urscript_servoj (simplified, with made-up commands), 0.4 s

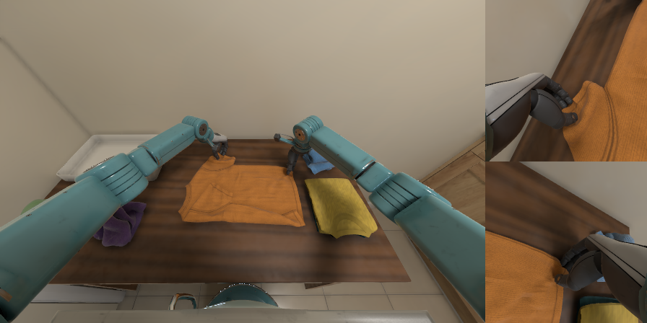R joints 62 23 -56 68 43 -87 59, 570 -195 822, -39 18 -90, 82 -39 -43, 20, tips 15 29 124, 21 64 125, 4 64 125. L joints 71 10 -65 41 61 -51 -6, 661 102 817, -8 5 -100, -84 53 9, 20, tips 15 -29 124, 21 -64 125, 4 -64 125. Torso joints 300. Base. Head 0 49. Camera 149 0 1353, 66 0 -75, 0 -100 0
right: servoj([1.0850, 0.4065, -0.9744, 1.1835, 0.7583, -1.5201, 1.0255])
right: rq_move(202)
right: set_thumb([0.015, 0.029, 0.124])
right: set_index([0.021, 0.064, 0.125])
right: set_middle([0.004, 0.064, 0.125])
left: servoj([1.2344, 0.1660, -1.1364, 0.7114, 1.0606, -0.8841, -0.0995])
left: rq_move(202)
left: set_thumb([0.015, -0.029, 0.124])
left: set_index([0.021, -0.064, 0.125])
left: set_middle([0.004, -0.064, 0.125])
set_torso([0.300])
set_base([0.000, 0.000, 0.0000])
set_head([-0.0007, 0.8495])

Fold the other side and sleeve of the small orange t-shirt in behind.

right: servoj([1.0578, 0.4546, -1.0226, 1.3071, 0.6821, -1.4760, 1.1219])
right: rq_move(255)
right: set_thumb([0.020, 0.066, 0.108])
right: set_index([0.020, 0.039, 0.115])
right: set_middle([0.004, 0.052, 0.120])
left: servoj([1.2365, 0.1531, -1.1298, 0.6839, 1.0717, -0.8760, -0.1232])
left: rq_move(255)
left: set_thumb([0.019, -0.066, 0.108])
left: set_index([0.020, -0.041, 0.116])
left: set_middle([0.004, -0.051, 0.120])
set_head([0.0012, 0.8501])
